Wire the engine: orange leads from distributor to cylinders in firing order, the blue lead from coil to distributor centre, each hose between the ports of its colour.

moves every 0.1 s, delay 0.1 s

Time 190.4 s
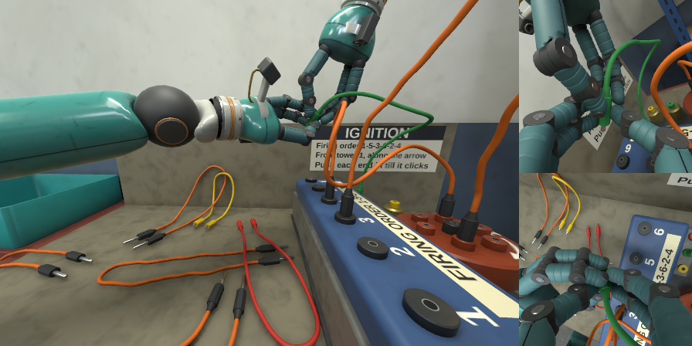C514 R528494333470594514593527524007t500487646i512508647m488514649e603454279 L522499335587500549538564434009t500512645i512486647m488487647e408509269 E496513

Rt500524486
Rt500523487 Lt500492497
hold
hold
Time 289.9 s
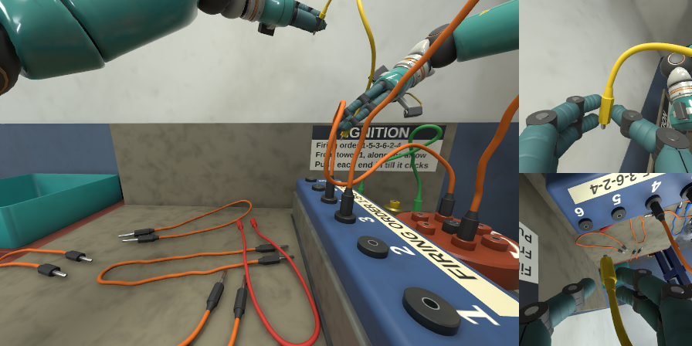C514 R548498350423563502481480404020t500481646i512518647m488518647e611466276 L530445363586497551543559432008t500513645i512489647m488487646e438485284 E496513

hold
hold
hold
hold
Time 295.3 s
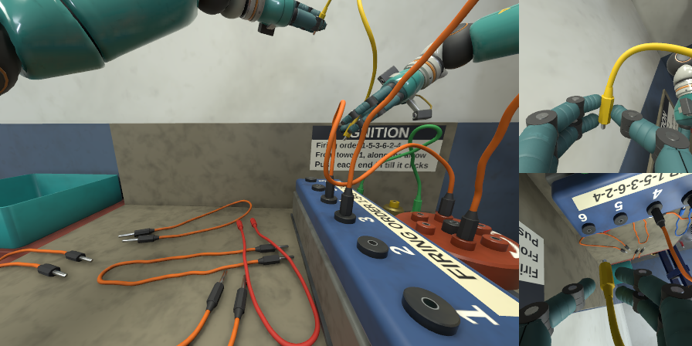C514 R552499349422562508478484404020t500481646i512518647m488518647e617466272 L530445363586497551543559432008t500513645i512489647m488487646e438486285 E496513

hold
hold
hold
hold
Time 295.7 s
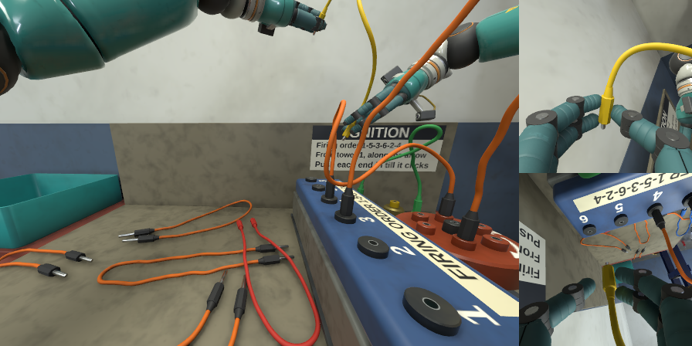C514 R552500349422562508478484404020t500481646i512518647m488518647e617466272 L530445363586497551543559432008t500513645i512489647m488487646e438485284 E496513

Li500507498m500511495
hold
hold
hold
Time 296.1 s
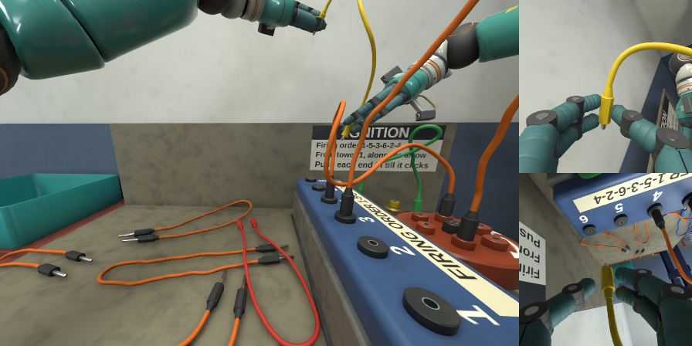C514 R552500349422562508478484404020t500481646i512518647m488518647e617466272 L530445363586497551543559432008t500513645i512488647m488487646e438486284 E496513

hold
hold
hold
hold
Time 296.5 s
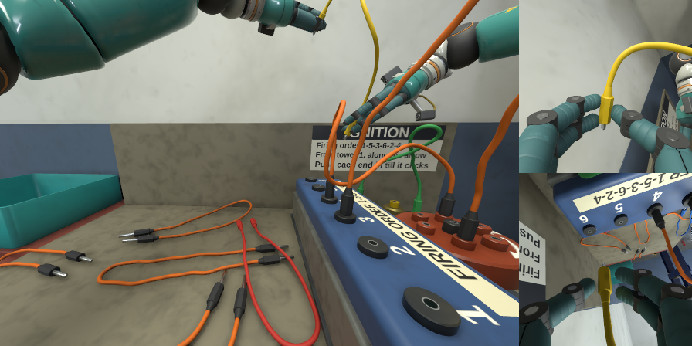C514 R552500349422562508478484404020t500481646i512518647m488518647e617466272 L530445363586497551543559432008t500513645i512488647m488487646e438486284 E496513

hold
hold
hold
hold
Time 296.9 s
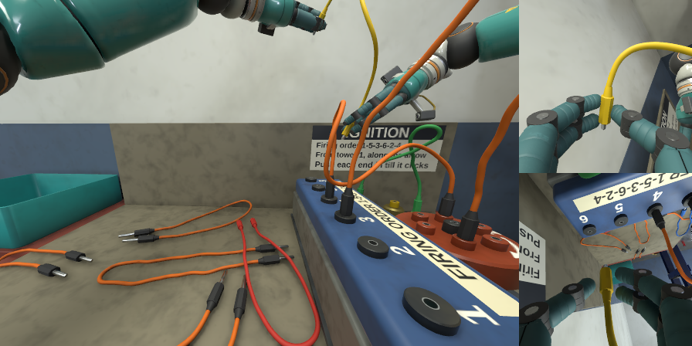C514 R552500349422562508478484404020t500481646i512518647m488518647e617466272 L530445363586497551543559432008t500513645i512488647m488487646e438486284 E496513

hold
hold
Li500508497m500510496
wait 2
R502499501
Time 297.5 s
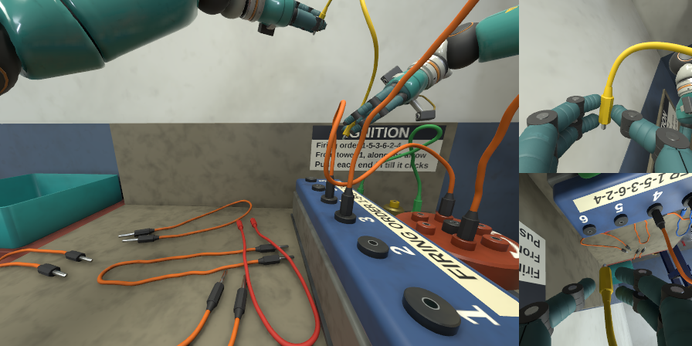C514 R552500349422562508478484404020t500481646i512518647m488518647e617466272 L530445363586497551543559432008t500513645i512488647m488487646e438486284 E496513

R504498501
R503498500
hold
hold
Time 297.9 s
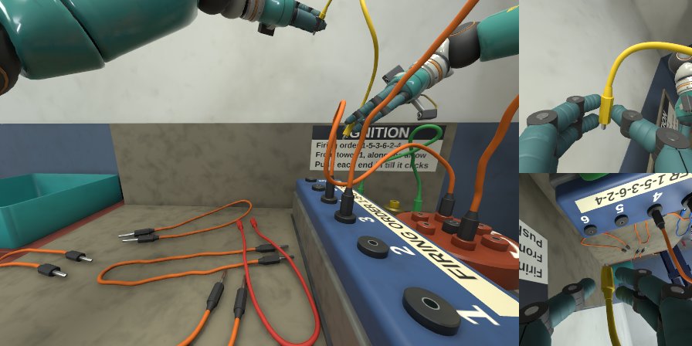C514 R553499349422562508478484404020t500481646i512518647m488518647e617466272 L530445363586497551543559432008t500513645i512488647m488487646e438486284 E496513

hold
Rt500512499i500488499m500488499
hold
hold
Rt500507499i500493499m500492498
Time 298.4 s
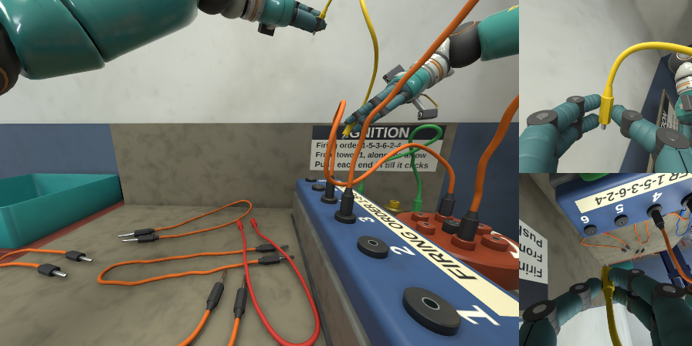C514 R553499349422562508478484404005t500488646i512510646m488511647e617466272 L530445363586497551543559432008t500513645i512488647m488487646e438486284 E496513

Rt500510497i500491497m500489496
Rt500514495i500489496m500486494
Rt500518492i500487494m500483492
Rt500520490i500484492m500481490
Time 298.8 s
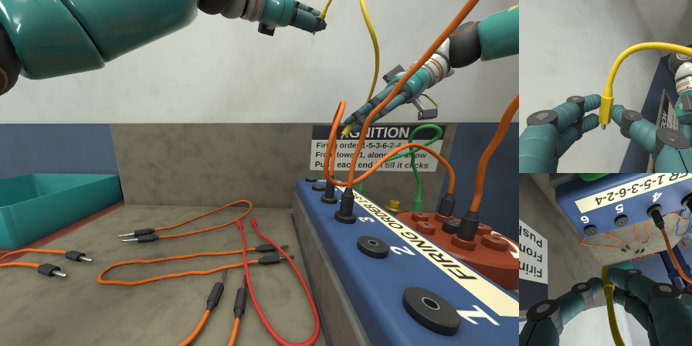C514 R553499349422562508478484404002t500490646i512509647m488508647e617466272 L530445363586497551543559432008t500513645i512488647m488487646e438486284 E496513

Rt500521488i500482491m500482490
hold
hold
hold
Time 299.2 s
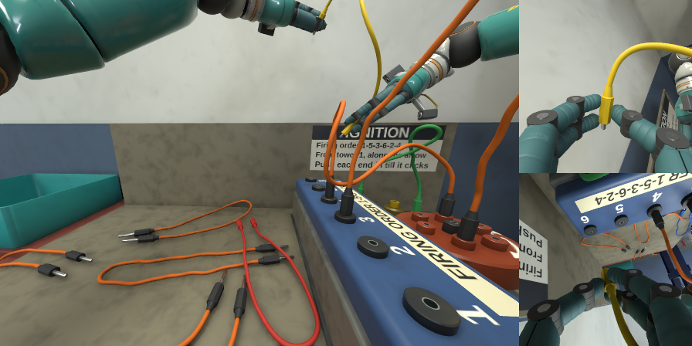C514 R553499349422562508478484404000t500492645i512510647m488505645e617466272 L530445363586497551543559432008t500513645i512488647m488487646e438486284 E496513

hold
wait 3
R500501499502497496500 L494504498i500509496m500509496
R501504497504494492500 L486508496500501500500
R501507495506489486500 L478513495500502500500
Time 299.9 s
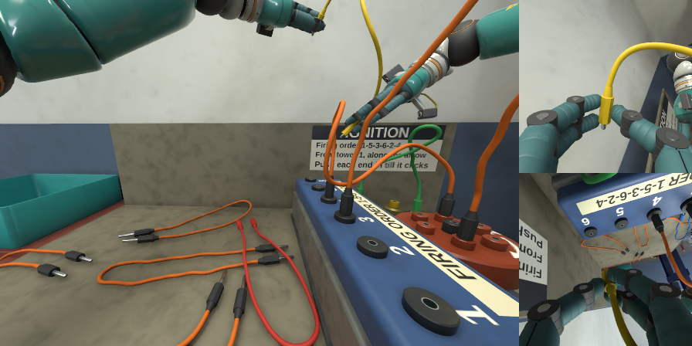C514 R554500348425566506481488403000t500492645i512510647m488505645e616465272 L527447362586497551542559431008t500513645i512489647m488487646e436488284 E496513

R501510493507484480500 L473517494500502500500
R501512492508479475500 L473520492500502500500
R502515491507475473500 L474522491500502500500
R503517490505472473500 L479524489
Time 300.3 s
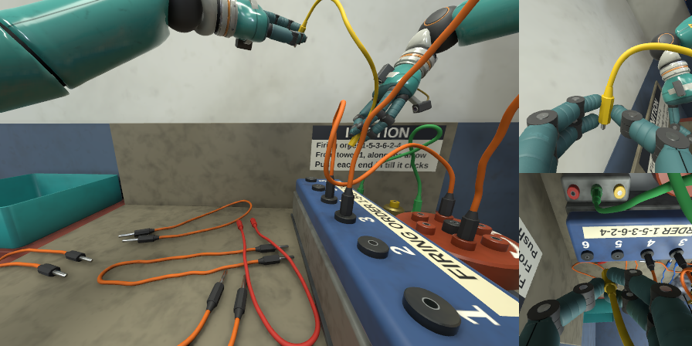C514 R555505345447585498504500400000t500492645i512510647m488505645e612462275 L518454359587497549541559430008t500513645i512489647m488487646e429494282 E496513

R503518491502472474500 L483527488500501499500
R503520492500476478500 L487528487500501499500
R503523493498480483500 L490530486
R504526494498487490500 L494530486e486522486
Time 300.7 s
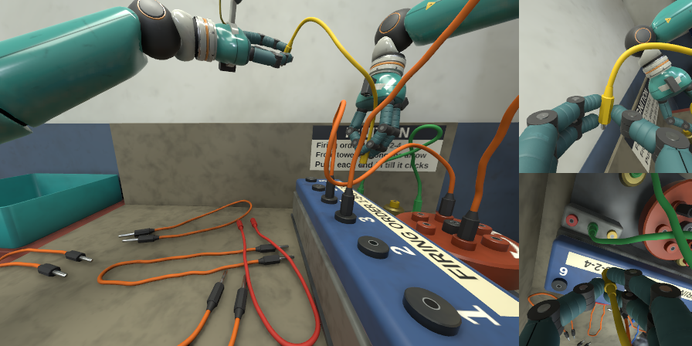C514 R557513341483597486541494409000t500492645i512510647m488505644e601459282 L511466353588496547540559430008t500513645i512489647m488487646e421505276 E496513

R505527497499494495500t500501500i500495498m500502502 L496531486500501500500e488521485
R505528498i500492496m500504502 L497531485
R504527498t500503499i500489494m500505503 L498531485
R503524498t500506498i500487493 L498532485
